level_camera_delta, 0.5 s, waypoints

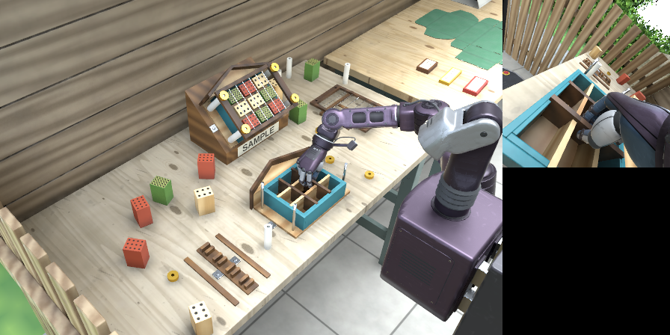R 173 1020 1046, -1 100 -3, -71 -3 -70, 2, tips 11 32 104, 19 46 106, 3 47 105, -8 34 51, -17 32 45. Base. Camera 1076, 0 67 74, 100 0 0

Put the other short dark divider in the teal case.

R500506500500500500498t505530484i497483492m501486492r500500501l500500500 B500500500
